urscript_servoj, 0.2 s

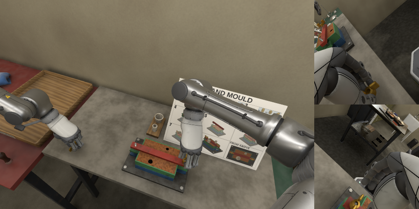R joints 78 61 -79 109 119 -102 -127, 508 -274 153, 0 0 -100, -98 -19 0, 46, tips 13 20 134, 26 82 135, 7 82 135, -11 44 71. L joints 83 69 -118 131 86 -16 -28, 438 187 38, 1 0 -100, 8 100 0, 11, tips 16 -37 134, 26 -65 135, 7 -64 134, -11 -44 66. Torso joints 770. Base. Camera 198 -219 707, 66 17 -73, 32 -94 7
servoj([1.3549, 1.0617, -1.3823, 1.8940, 2.0743, -1.7873, -2.2183]) # right
rq_move(141) # right
set_thumb([0.013, 0.020, 0.134]) # right
set_index([0.026, 0.082, 0.135]) # right
set_middle([0.007, 0.082, 0.135]) # right
set_ring([-0.011, 0.044, 0.071]) # right
servoj([1.4569, 1.2099, -2.0653, 2.2936, 1.4943, -0.2754, -0.4896]) # left
rq_move(228) # left
set_thumb([0.016, -0.037, 0.134]) # left
set_index([0.026, -0.065, 0.135]) # left
set_middle([0.007, -0.064, 0.134]) # left
set_ring([-0.011, -0.044, 0.066]) # left
set_torso([0.770])
set_base([0.000, 0.000, 0.0000])

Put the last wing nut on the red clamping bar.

servoj([1.3544, 1.0611, -1.3824, 1.8921, 2.0739, -1.7877, -2.2198]) # right
set_thumb([0.014, 0.019, 0.134]) # right
set_ring([-0.011, 0.044, 0.070]) # right
servoj([1.5070, 1.1599, -2.0165, 2.3100, 1.4930, -0.3152, -0.4000]) # left
rq_move(255) # left
set_thumb([0.016, -0.049, 0.130]) # left
set_index([0.024, -0.058, 0.133]) # left
set_middle([0.007, -0.058, 0.132]) # left
set_ring([-0.011, -0.045, 0.063]) # left
set_base([0.000, 0.000, 0.0004])
